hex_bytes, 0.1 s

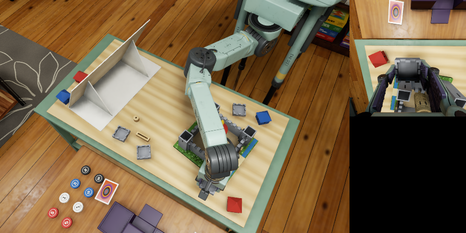R 115 860 213, 1 100 0, -86 1 50, 53. Base. Camera 985, 0 88 48, 100 0 0

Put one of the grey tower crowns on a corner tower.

7767ED7387F97F984CA6D800800800
